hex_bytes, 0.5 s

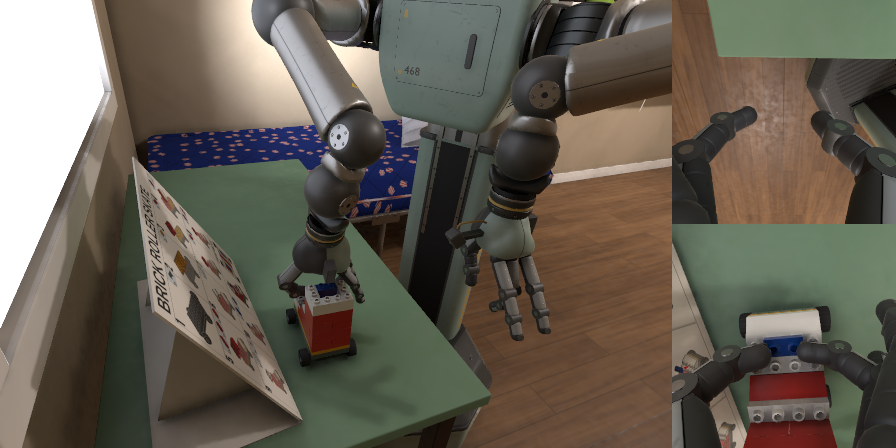R -15 461 546, -9 97 22, 96 2 29, 19, tips 0 -19 129, 23 78 145, 0 17 131, -23 80 145. L 257 399 495, 0 100 0, -31 0 95, 44, tips 0 32 145, 23 -103 129, 0 -30 147, -23 -103 129. Base. Camera 530, 3 50 86, 100 -5 0

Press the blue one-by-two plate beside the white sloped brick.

80180281D800800800F7D8008008008008008008008008008008008007FD8027FE800800800A79800800800800800800800800800800800800800800800
